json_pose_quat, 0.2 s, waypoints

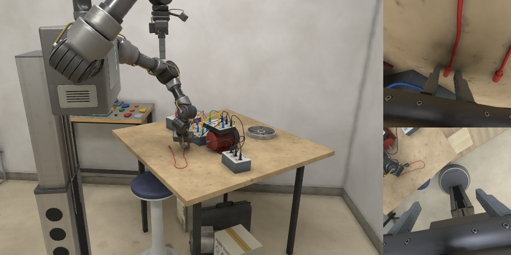R 312 53 583, 0 0 -100, 0 -100 0, 110. L 432 488 16, 16 55 -82, -96 28 0, 28. Base. Camera 303 -1136 709, 10 94 -34, 99 -10 0
{"right": {"position": [0.312, 0.053, 0.583], "rotation": [0.000, -1.000, 0.000, 0.000], "gripper": 0.110}, "left": {"position": [0.432, 0.488, 0.016], "rotation": [0.242, -0.572, 0.763, 0.182], "gripper": 0.028}, "base": [0.000, 0.000, 0.000]}

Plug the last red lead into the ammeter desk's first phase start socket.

{"right": {"position": [0.312, 0.054, 0.583]}, "left": {"rotation": [0.241, -0.571, 0.764, 0.181]}}
